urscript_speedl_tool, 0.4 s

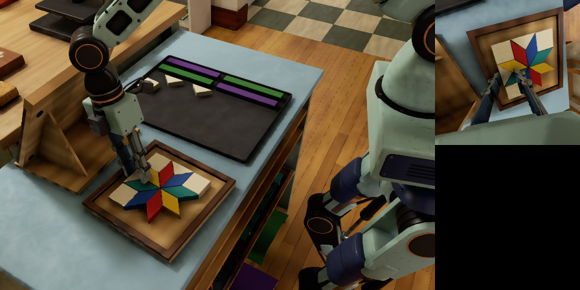R -175 639 582, 17 98 -12, 81 -21 -55, 37. Base. Camera 689, 0 70 72, 100 0 0

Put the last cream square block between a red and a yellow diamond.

speedl(in_tool([0.006, 0.007, -0.035, 0.00, 0.00, 0.00]), a=5)
rq_move(187)
set_base([0.000, 0.000, 0.000])
